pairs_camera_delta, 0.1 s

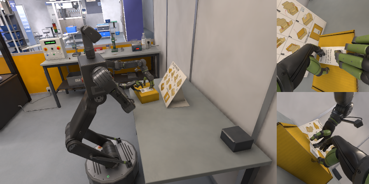R 23 -33 1435, 83 51 20, 53 -84 -7, 27, tips 15 24 123, 24 65 126, 7 65 125, -10 41 64, -22 40 57. L 88 -56 1478, -9 81 58, -79 -41 45, 49, tips 15 -14 124, 23 -77 126, 6 -79 126, -10 -40 66, -21 -39 60. Base. Camera 1530, -8 -88 -47

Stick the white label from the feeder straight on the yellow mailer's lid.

R: position x=+0 y=+1 z=+0 rotation rx=-0.1 ry=+0.0 rz=+0.2 grip=+1 thumb thumb_x=-1 thumb_y=+0 thumb_z=+1 index index_x=+0 index_y=-1 index_z=+0 middle middle_x=+0 middle_y=+0 middle_z=+0 ring ring_x=+0 ring_y=+0 ring_z=+2 little little_x=+0 little_y=+0 little_z=+1 | L: position x=-2 y=+10 z=+6 rotation rx=+0.7 ry=-0.9 rz=+1.3 grip=+10 thumb thumb_x=+0 thumb_y=+0 thumb_z=+0 index index_x=+1 index_y=-17 index_z=-1 middle middle_x=+0 middle_y=-3 middle_z=+2 ring ring_x=+0 ring_y=+0 ring_z=+1 little little_x=+1 little_y=+0 little_z=+0 | base forward=+0 left=+0 turn_left=+0.0
